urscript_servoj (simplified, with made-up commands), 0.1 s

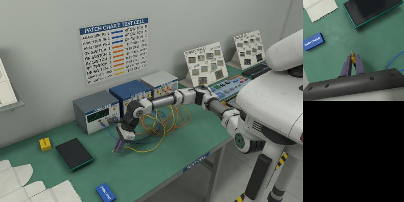R joints 22 89 -88 106 86 -67 9, 687 343 875, 11 41 -90, 97 -25 0, 13. Torso joints 587. Base. Camera -65 755 1666, 66 -54 -52, -62 -78 2
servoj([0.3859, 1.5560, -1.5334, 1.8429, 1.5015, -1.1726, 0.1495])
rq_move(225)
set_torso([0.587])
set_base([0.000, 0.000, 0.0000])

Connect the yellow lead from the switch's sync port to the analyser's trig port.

servoj([0.4137, 1.5772, -1.5228, 1.8398, 1.4641, -1.1902, 0.2948])
rq_move(255)
set_base([0.000, 0.000, 0.0002])
